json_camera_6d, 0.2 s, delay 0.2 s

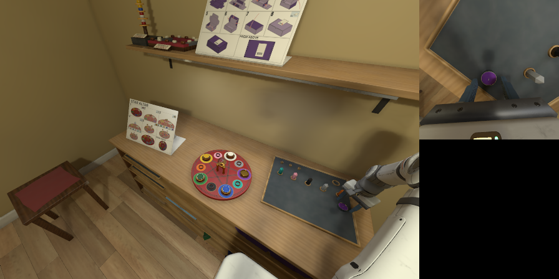R 649 308 707, 0 75 66, -33 -62 71, 52. Base. Camera 743, 0 -76 -65
{"arm": {"position": [0.649, 0.308, 0.707], "rotation": [-0.944, 0.221, -0.245, -0.330, -0.622, 0.710], "gripper": 0.052}, "base": [0.000, 0.000, 0.000]}

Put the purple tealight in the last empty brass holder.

{"arm": {"position": [0.649, 0.322, 0.720], "rotation": [-0.944, 0.221, -0.245, -0.330, -0.622, 0.710], "gripper": 0.052}, "base": [0.000, 0.000, 0.000]}
